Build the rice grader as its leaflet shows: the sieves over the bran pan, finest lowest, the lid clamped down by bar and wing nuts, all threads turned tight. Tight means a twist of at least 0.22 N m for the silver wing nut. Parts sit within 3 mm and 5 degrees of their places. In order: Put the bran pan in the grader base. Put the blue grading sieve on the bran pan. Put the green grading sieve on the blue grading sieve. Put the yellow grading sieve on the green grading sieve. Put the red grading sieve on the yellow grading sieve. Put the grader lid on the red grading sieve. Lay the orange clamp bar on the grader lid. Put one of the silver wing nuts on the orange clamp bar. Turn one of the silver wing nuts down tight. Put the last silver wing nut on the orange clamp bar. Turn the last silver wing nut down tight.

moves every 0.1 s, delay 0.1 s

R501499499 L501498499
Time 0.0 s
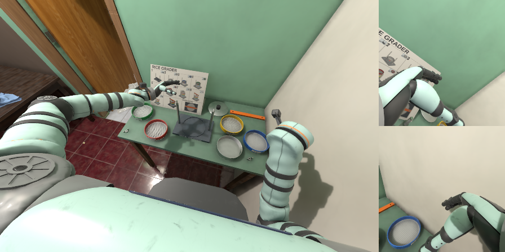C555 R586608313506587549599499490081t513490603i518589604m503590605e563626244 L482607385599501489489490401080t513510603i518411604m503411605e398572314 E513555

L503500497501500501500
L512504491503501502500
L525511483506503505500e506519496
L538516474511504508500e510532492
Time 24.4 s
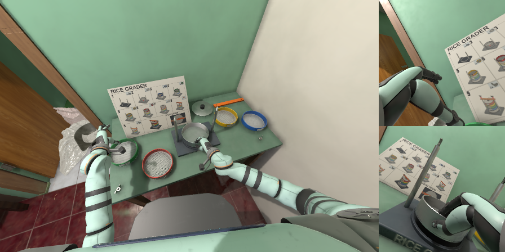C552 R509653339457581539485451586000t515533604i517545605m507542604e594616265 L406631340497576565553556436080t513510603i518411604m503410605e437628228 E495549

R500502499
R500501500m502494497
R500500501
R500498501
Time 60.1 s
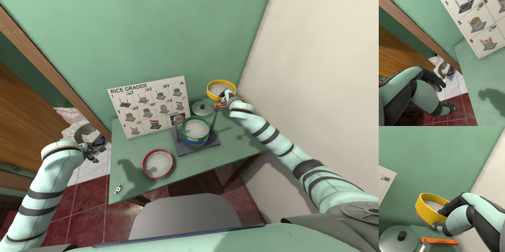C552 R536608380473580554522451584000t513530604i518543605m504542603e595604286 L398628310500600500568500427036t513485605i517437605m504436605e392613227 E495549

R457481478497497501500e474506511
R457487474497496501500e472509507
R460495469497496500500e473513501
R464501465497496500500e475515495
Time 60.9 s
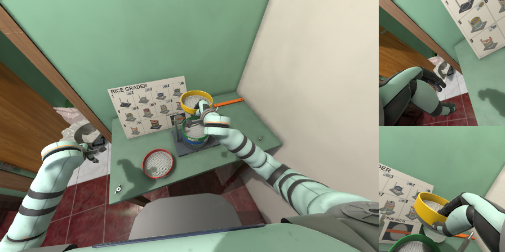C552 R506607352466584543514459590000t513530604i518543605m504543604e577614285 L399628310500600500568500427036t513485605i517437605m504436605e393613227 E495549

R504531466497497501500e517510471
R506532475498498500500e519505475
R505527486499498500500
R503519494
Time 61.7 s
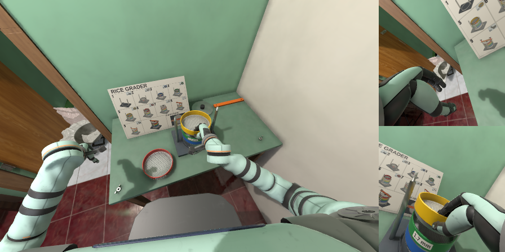C552 R507625339464585538511463592000t513530604i518543605m504543604e585618270 L399628310500600500568500427036t513485605i517437605m504436605e393613228 E495549

R501497499
hold
hold
R502498499
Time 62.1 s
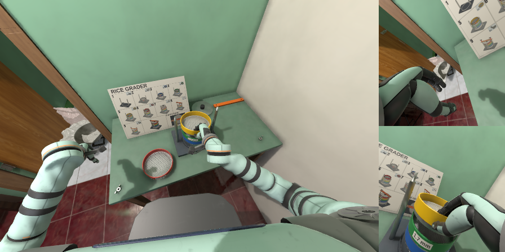C552 R507625339464585538511463592000t513530604i519544605m504543604e585618270 L398628310500600500568500427036t513485605i517437605m504436605e393613228 E495549

hold
hold
hold
R502500499502500500500
R502503499
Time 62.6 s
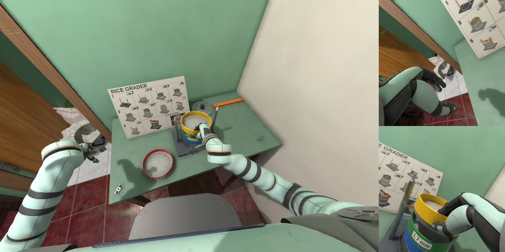C552 R507624339464585538511463592000t513530604i519544605m504543604e585618270 L398628310500600500568500427036t513485605i517437605m504436605e393613228 E495549

R502505499
R501504499501500500500
R501504499
R500504499
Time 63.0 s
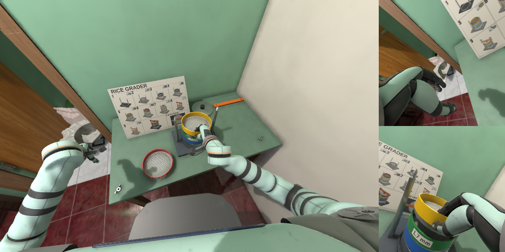C552 R507627339464585539510462592000t513530604i519544605m504543604e586618269 L398628310500600500568500427036t513485605i517437605m504436605e393613228 E495549

R500501501
R501499503
R501498504
R501499504501500500500
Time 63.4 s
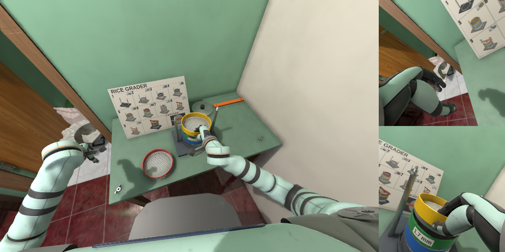C552 R507629340464585539510462592000t513530604i519544605m504543604e586618269 L398628310500600500568500427036t513485605i517437605m504436605e393613228 E495549

R501502501503500500500
R501505498505500499500e504499498
R501506497505500499500
R501507497505500500500
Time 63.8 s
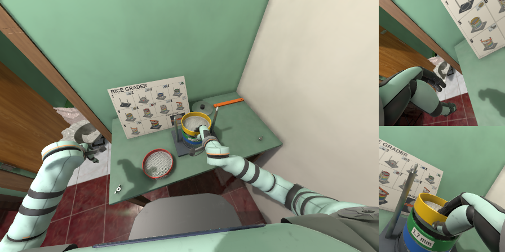C552 R507630341464583542510459590000t513530604i519544605m504543604e587618269 L398628310500600500568500427036t513485605i517437605m504436605e393613228 E495549

R501507496506500500500
R500506496505500500500t501510497i499494498
R500504498503500500500t500504499i500498499m500499500
R501500499t500499500i500501500m500501500
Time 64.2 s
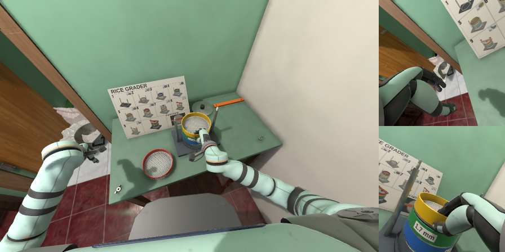C552 R507634340465580548510452587000t513531604i519544605m504543604e588619267 L398628310500600500568500427036t513485605i517437605m504436605e393613228 E495549

Rt500499500i500501500
Rt500498500i500502500m500502500
Rt500498500i500502500m500503500
Rt500494500i500507500m500508500
Rt500492500i500510500m500510501
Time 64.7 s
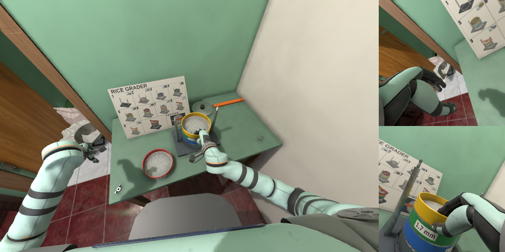C552 R507634340465580549510451587006t513528604i519547605m504546604e588619267 L398628310500600500568500427036t513485605i517437605m504436605e393613228 E495549

Rt500494500i499509500m500509501
Rt500498500m500506501
hold
hold
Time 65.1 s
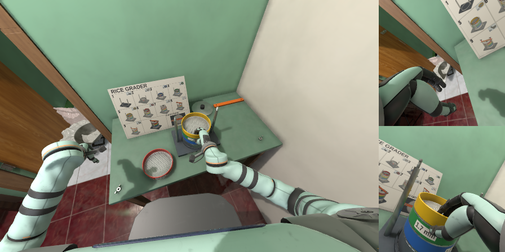C552 R507634340465580549510451587022t513522604i518556605m504556605e588619267 L398628310500600500568500427036t513485605i517437605m504436605e393613228 E495549

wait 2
R501490499t500498500i500502500m500502500
R499481497
R493478491500497500500m500502500e499499505
R486480484501493500500e499498506
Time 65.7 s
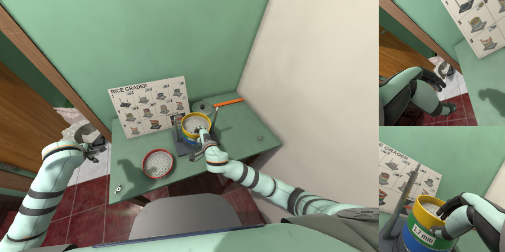C552 R507631340465580549510451587024t513521604i518558605m504558605e587619267 L398628310500600500568500427036t513485605i517437605m504436605e393613228 E495549

R477494475502489500500e499500502
R470509469502486500500e499501499
R469517467502484500500
R469519467502482501500
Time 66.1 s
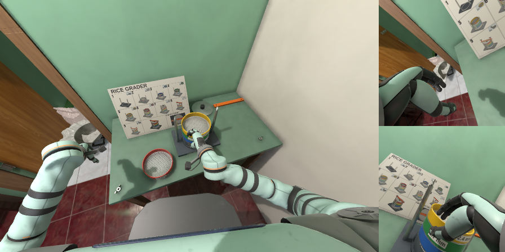C552 R497628330458579545497449586026t513520604i518558605m504558605e587619268 L398628310500600500568500427036t513485605i517437605m504436605e393613228 E495549

R469519467502482501500e500498505
R470519468502482500500e497498508
R470520468502482500500e494500508
R470521468502482501500
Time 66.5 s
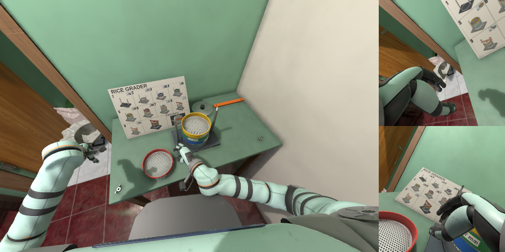C552 R481638314446577534472446579026t513520604i518558605m504558605e585619270 L398628310500600500568500427036t513485605i517437605m504436605e393613228 E495549

R473524471501484501500
R479526477501487500500
R487523486501491500500
R495518493500495500500e496501501
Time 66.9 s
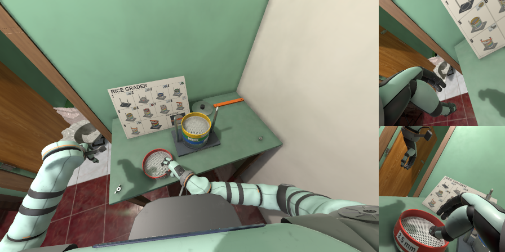C552 R471648303440576524457444571026t513520604i518558605m504558605e581620270 L399628310500600500568500427036t513485605i517437605m504436605e393613228 E495549

R499510497
hold
hold
hold
